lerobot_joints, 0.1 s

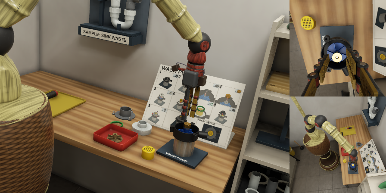R joints 48 35 27 69 0 48 52, 492 -509 183, 0 0 -100, 99 -17 0, 41. Torso joints 309. Base. Camera -635 -738 666, 88 32 -36, 38 -92 11
{"j1.pos": 47.8, "j2.pos": 35.1, "j3.pos": 27.3, "j4.pos": 69.5, "j5.pos": 0.0, "j6.pos": 47.9, "j7.pos": 51.8, "grip.pos": 31, "t1.pos": 308.8, "forward.pos": 0.0, "left.pos": 0.0, "turn_left.pos": 0.0}

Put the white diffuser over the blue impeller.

{"j1.pos": 44.8, "j2.pos": 32.8, "j3.pos": 28.4, "j4.pos": 72.0, "j5.pos": 0.6, "j6.pos": 46.9, "j7.pos": 38.5, "grip.pos": 44, "t1.pos": 308.8, "forward.pos": 0.0, "left.pos": 0.0, "turn_left.pos": 0.0}
